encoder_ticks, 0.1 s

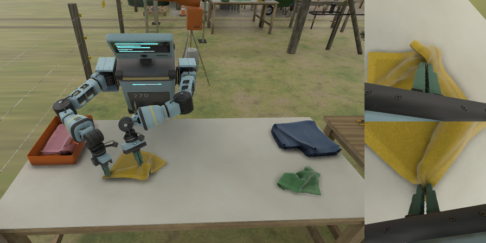R joints 103 38 -81 86 77 -74 -88, 607 -190 35, 18 17 -97, 68 69 25, 6. L joints 119 -3 -100 73 66 -91 -67, 590 -22 86, 41 29 -87, 58 -82 0, 3. Torso joints 387. Base. Camera 1417 136 931, -81 5 -58, 5 100 1
3224,2478,1124,3029,2925,1203,1052,6,3402,2012,906,2873,2795,1008,1282,3,387,0,0,2048

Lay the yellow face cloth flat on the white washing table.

3224,2478,1124,3030,2925,1202,1052,7,3401,2020,906,2887,2792,1011,1285,2,387,0,0,2048
